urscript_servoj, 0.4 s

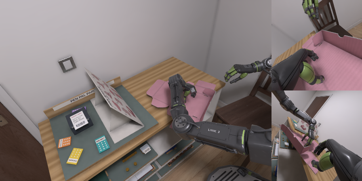R joints 26 70 -35 118 111 -27 -44, 447 -179 104, 33 47 -82, 46 68 57, 24, tips 15 28 124, 23 67 125, 6 67 125, -10 40 66, -21 39 59. L joints 65 24 -62 68 93 -73 -48, 542 56 18, -6 -2 -100, -11 99 -2, 63, tips 15 -8 124, 23 -85 125, 6 -87 126, -10 -40 66, -22 -40 59. Torso joints 383. Base. Camera 29 669 785, 68 -32 -66, -51 -85 -12
servoj([0.4521, 1.2278, -0.6089, 2.0625, 1.9428, -0.4656, -0.7613]) # right
rq_move(190) # right
set_thumb([0.015, 0.028, 0.124]) # right
set_index([0.023, 0.067, 0.125]) # right
set_middle([0.006, 0.067, 0.125]) # right
set_ring([-0.010, 0.040, 0.066]) # right
set_little([-0.021, 0.039, 0.059]) # right
servoj([1.1407, 0.4124, -1.0849, 1.1882, 1.6202, -1.2700, -0.8435]) # left
rq_move(88) # left
set_thumb([0.015, -0.008, 0.124]) # left
set_index([0.023, -0.085, 0.125]) # left
set_middle([0.006, -0.087, 0.126]) # left
set_ring([-0.010, -0.040, 0.066]) # left
set_little([-0.022, -0.040, 0.059]) # left
set_torso([0.383])
set_base([0.000, 0.000, 0.0000])

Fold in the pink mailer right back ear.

servoj([0.5719, 1.2038, -0.7654, 2.2358, 1.1520, -0.4331, 0.0855]) # right
rq_move(181) # right
set_thumb([0.015, 0.025, 0.125]) # right
set_index([0.023, 0.069, 0.126]) # right
set_middle([0.006, 0.069, 0.125]) # right
set_little([-0.021, 0.039, 0.060]) # right
servoj([1.1394, 0.4057, -1.0971, 1.1745, 1.6089, -1.2749, -0.8421]) # left
rq_move(89) # left
set_index([0.023, -0.085, 0.126]) # left
set_middle([0.006, -0.086, 0.126]) # left
set_little([-0.021, -0.040, 0.059]) # left
